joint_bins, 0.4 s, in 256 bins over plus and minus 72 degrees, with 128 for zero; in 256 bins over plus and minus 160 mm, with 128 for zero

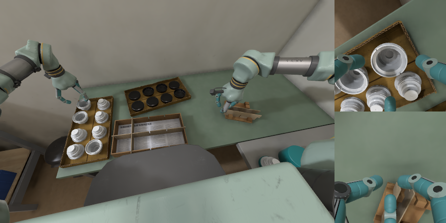R joints 106 66 -120 117 -117 86 -121, 411 -357 103, 0 0 -100, 82 -57 0, 25, tips 0 -20 147, 18 10 147, -18 10 147. L joints 84 39 -87 57 -127 105 -15, 619 364 103, 0 0 -100, 100 0 0, 79, tips 0 47 147, 41 -24 147, -41 -24 147. Torso joints 386. Base. Camera 98 -14 590, 57 -11 -81, -19 -98 0

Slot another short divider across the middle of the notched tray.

136 137 119 117 132 128 93 45 128 128 128 128 128 128 128 128 128 128 128 128 128 128 128 128 141 128 128 128 128 128 128 128 128 128 127 128 128 128
